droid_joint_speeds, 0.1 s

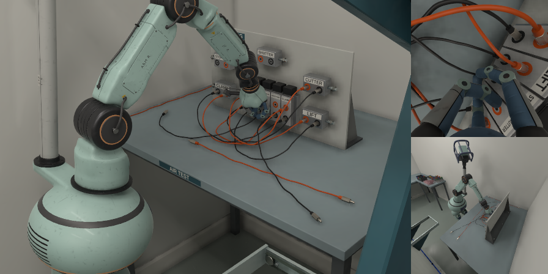R joints 3 28 102 43 20 -39, 591 22 64, 44 20 -88, 90 -7 43, 11, tips 0 27 99, 7 -3 141, -5 -2 142. Torso joints 249. Base. Camera -644 -1115 778, 59 68 -43, 74 -67 -4

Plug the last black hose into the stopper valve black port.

[0.00, 0.00, 0.00, 0.00, 0.00, 0.00, 0.94, 0.000, 0.000, 0.000, 0.159, 0.143, 0.132, -0.179, 0.125, 0.120, 0.000, 0.000, 0.000, 0.00]
